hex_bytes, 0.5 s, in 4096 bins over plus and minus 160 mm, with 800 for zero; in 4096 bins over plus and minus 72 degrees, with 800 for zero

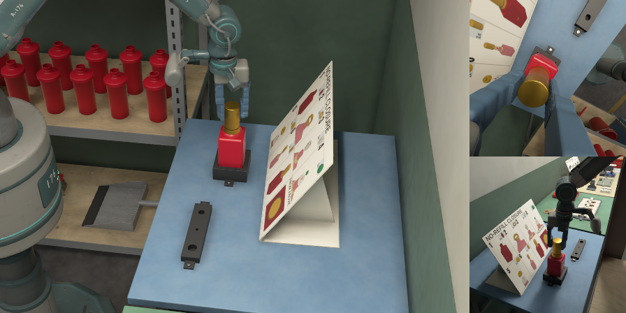R -25 964 1327, 0 100 -1, -100 0 -8, 39. Base. Camera 1955, 0 64 77, 100 0 0

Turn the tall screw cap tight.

72077D8087F97FCECEA8D800800800
